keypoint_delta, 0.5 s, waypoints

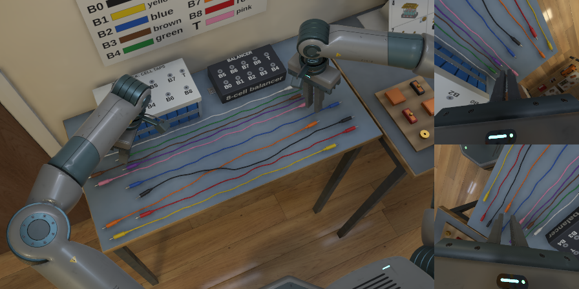R 246 1000 620, 17 98 -8, -73 18 66, 19. L -273 998 465, -26 96 -13, -16 -17 -97, 6. Base. Camera 1101, -2 89 45, 100 3 0

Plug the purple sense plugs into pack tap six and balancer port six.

R537558587555479556580466576 L484557507468483483436474488 B500500500
